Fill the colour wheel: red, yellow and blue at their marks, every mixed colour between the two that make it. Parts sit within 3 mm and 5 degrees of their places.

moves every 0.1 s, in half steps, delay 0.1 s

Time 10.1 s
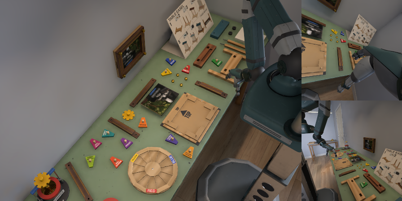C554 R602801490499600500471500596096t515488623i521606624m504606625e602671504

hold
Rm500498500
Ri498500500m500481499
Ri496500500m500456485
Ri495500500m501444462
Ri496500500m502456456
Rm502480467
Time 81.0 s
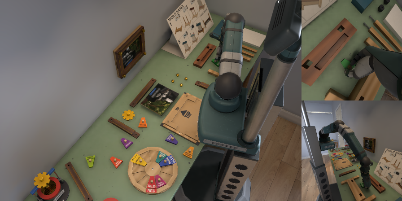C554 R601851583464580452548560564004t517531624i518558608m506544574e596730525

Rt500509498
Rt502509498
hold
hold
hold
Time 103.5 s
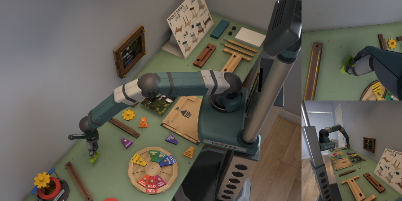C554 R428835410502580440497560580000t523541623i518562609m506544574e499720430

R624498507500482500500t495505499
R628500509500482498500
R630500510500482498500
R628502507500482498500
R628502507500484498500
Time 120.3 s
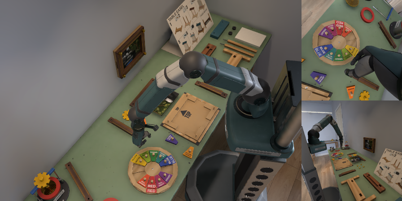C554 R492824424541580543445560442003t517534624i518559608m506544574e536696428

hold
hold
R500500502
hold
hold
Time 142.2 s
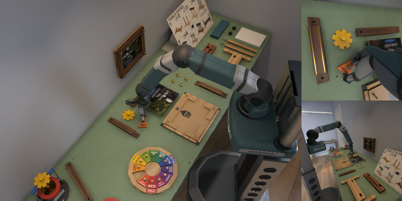C554 R483851469505580440494560580018t518519623i518560607m506544574e532718461

hold
Rt500501500
Rt501496500
Rt500505500
R500502500t499509500
hold
Rt500509500
Rt501509499
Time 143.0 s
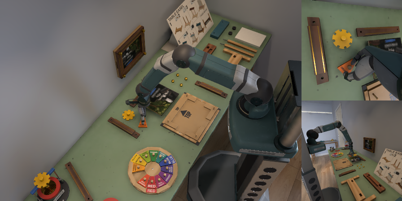C554 R483851469505580440494560580011t518526624i518560607m506544574e532718461

Rt501509499
Rt501509499
Rt501509499
Rt502509498
Rt502509498
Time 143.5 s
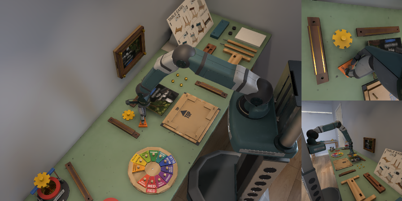C554 R483851469505580440494560580000t519538623i518560607m506544574e532718461

Rt502509498
Rt502509498
R500500500t502509498
R500492500t502509498
R500480500
R500452496500502500500
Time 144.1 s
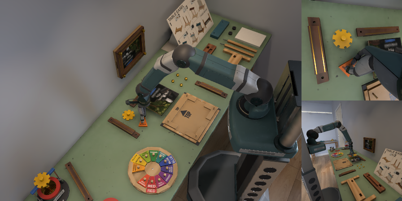C554 R483850469505580440494560580000t522543622i518562608m506544574e533718461

R501430488500506500500
R500436460500514500500
R499454430500524500500
R496476399500536500500
R497492377500544500500
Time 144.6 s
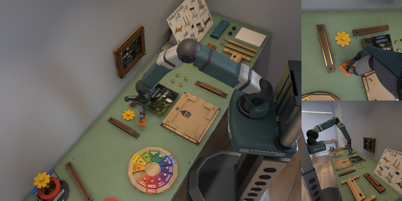C554 R482835458495580440506560580000t523544622i518563608m506544574e536703451

R498500367500548498500
R498500367500548500500t498500500
R498500367500548500500t499498500
R498500365500548500500t500496501
R498500365500550500500t500497501
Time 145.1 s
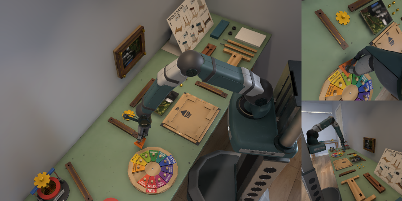C554 R481835422470580448540560569000t522542623i518562608m506544574e536701427

R498500369500548500500t500499500
R496504383500542500500t499502500
R498514405500534500500t498504499
R498530439500522500500t498504499
R499544472500510500500
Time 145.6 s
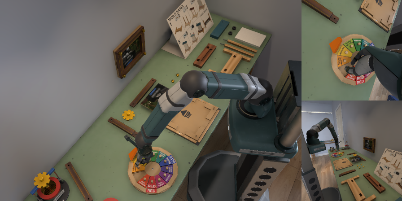C554 R480837391453580463563560549000t521543623i518561608m506544574e537707409

R499538492500504500500
R500524500t499501500
R500510502
R500504502
hold
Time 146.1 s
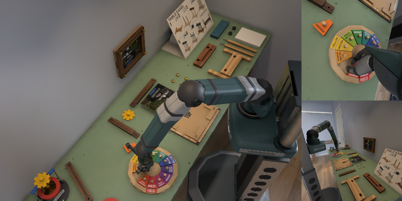C554 R480844389452580464564560548000t519545622i518561608m506544574e535712408

hold
R500492504t499486501i500496500
R497482508t499479495
R494470517t497474486
R491460529500498500500t497481484
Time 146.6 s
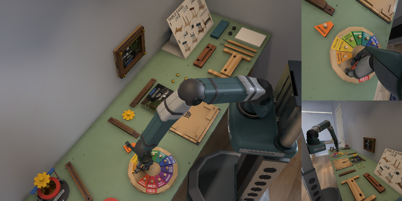C554 R479841391452580464564560547007t519529619i518558608m506544574e536709409

R488468539t497490488
R487484545t500503494
R487494547500498500500t501511498
R485498549t501511499
R485500549t501512500
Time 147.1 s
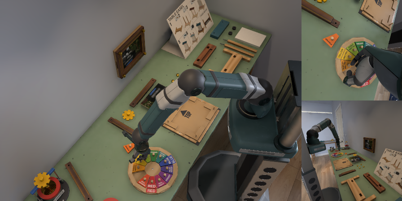C554 R475836403452580463563560549008t517528606i518558608m506544574e535706417

R485500549500498500500t500504500i500498499
R485500547t500503498i501494497m500500498
R485500547t500502500i500499500m500500501
R485500549500498500500t500503500i500501501m500500501
R485500549t500503501
